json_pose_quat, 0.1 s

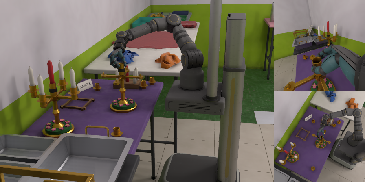R 402 201 958, -59 53 -61, 64 76 4, 28, tips 13 18 104, 19 58 106, 6 60 106. Camera -139 1783 1460, 26 -89 -36, -96 -27 -4
{"arm": {"position": [0.402, 0.201, 0.958], "rotation": [0.407, -0.301, -0.846, -0.166], "gripper": 0.028, "thumb": [0.013, 0.018, 0.104], "index": [0.019, 0.058, 0.106], "middle": [0.006, 0.060, 0.106]}}

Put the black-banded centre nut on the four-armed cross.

{"arm": {"position": [0.402, 0.201, 0.957], "gripper": 0.044, "thumb": [0.013, 0.010, 0.104], "index": [0.019, 0.068, 0.105], "middle": [0.006, 0.067, 0.105]}}
